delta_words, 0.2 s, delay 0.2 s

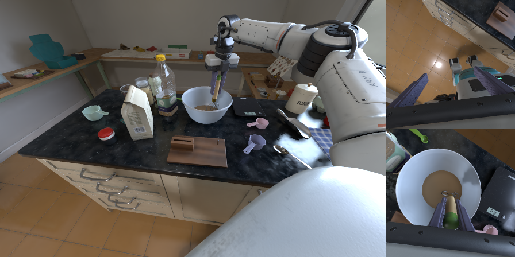R 112 291 601, -4 99 14, 97 0 25, 25. L -243 37 -23, 0 100 0, 85 0 53, 128. Base. Head -32 42. Camera 1349, 0 67 74, 100 0 0

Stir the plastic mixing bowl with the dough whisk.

R left 41 up 1 near 43 tipaway 0 close 25 L left 1 B500500500 E501500
